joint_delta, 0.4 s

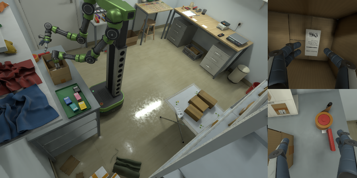R joints 36 11 99 53 -103 57, 571 -410 191, 57 0 -82, 0 -100 0, 126, tips 0 -75 145, 12 74 146, -12 74 147. L joints -38 26 64 32 -63 119, 525 -186 75, 7 -1 -100, 1 -100 1, 62, tips 0 41 145, 12 -39 146, -12 -39 146. Torso joints 715. Base. Camera 698 1181 1333, -47 -43 -77, -80 58 16

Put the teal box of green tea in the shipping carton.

Rt500499500i500499500m500500500 L500506674469345595502t500502500i500498500m500498500 B500500500
